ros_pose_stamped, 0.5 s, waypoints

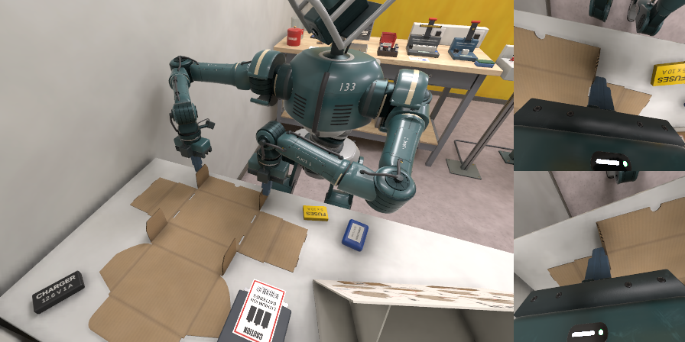R 331 -340 71, 0 4 -100, -1 100 4, 0. L 328 -82 71, 0 -3 -100, -3 100 -3, 0. Base. Camera 823 128 628, -67 -33 -66, -44 90 0
right_pose: {position: {x: 0.3313, y: -0.3395, z: 0.0713}, orientation: {x: -0.005, y: 1.000, z: 0.020, w: 0.000}}
right_gripper: {position: 0.0000}
left_pose: {position: {x: 0.3276, y: -0.0816, z: 0.0712}, orientation: {x: 0.014, y: -1.000, z: 0.016, w: 0.002}}
left_gripper: {position: 0.0000}
base: {forward: 0.0000, left: 0.0000, turn_left: 0.000}

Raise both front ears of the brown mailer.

right_pose: {position: {x: 0.3308, y: -0.2872, z: 0.0346}, orientation: {x: -0.006, y: 0.985, z: 0.174, w: -0.003}}
right_gripper: {position: 0.0002}
left_pose: {position: {x: 0.3297, y: -0.1332, z: 0.0333}, orientation: {x: 0.014, y: -0.985, z: 0.174, w: -0.001}}
left_gripper: {position: 0.0001}
